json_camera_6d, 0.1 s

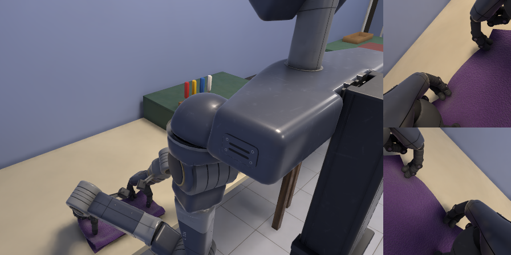R -177 252 1045, -5 87 49, -84 -30 45, 51, tips 15 14 124, 23 79 125, 6 79 125, -10 40 66, -21 39 60. L -307 300 946, -5 87 49, 39 47 -79, 50, tips 15 -14 124, 23 -79 125, 6 -79 125, -10 -40 66, -21 -39 60. Base. Camera 1538, 4 -87 -49
{"right": {"position": [-0.177, 0.252, 1.045], "rotation": [-0.543, 0.387, -0.745, -0.838, -0.301, 0.455], "gripper": 0.051, "thumb": [0.015, 0.014, 0.124], "index": [0.023, 0.079, 0.125], "middle": [0.006, 0.079, 0.125], "ring": [-0.010, 0.040, 0.066], "little": [-0.021, 0.039, 0.060]}, "left": {"position": [-0.307, 0.300, 0.946], "rotation": [0.919, -0.152, 0.364, 0.391, 0.469, -0.792], "gripper": 0.050, "thumb": [0.015, -0.014, 0.124], "index": [0.023, -0.079, 0.125], "middle": [0.006, -0.079, 0.125], "ring": [-0.010, -0.040, 0.066], "little": [-0.021, -0.039, 0.060]}, "base": [0.000, 0.000, 0.000]}

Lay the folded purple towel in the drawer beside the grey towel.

{"right": {"position": [-0.177, 0.255, 1.046], "rotation": [-0.544, 0.389, -0.743, -0.838, -0.297, 0.458], "gripper": 0.027, "thumb": [0.015, 0.026, 0.124], "index": [0.023, 0.068, 0.125], "middle": [0.006, 0.067, 0.125], "ring": [-0.010, 0.040, 0.067], "little": [-0.021, 0.039, 0.060]}, "left": {"position": [-0.307, 0.303, 0.948], "rotation": [0.919, -0.154, 0.363, 0.392, 0.464, -0.795], "gripper": 0.028, "thumb": [0.015, -0.025, 0.124], "index": [0.023, -0.068, 0.125], "middle": [0.006, -0.068, 0.125], "ring": [-0.010, -0.041, 0.067], "little": [-0.021, -0.039, 0.060]}, "base": [0.000, 0.000, 0.000]}
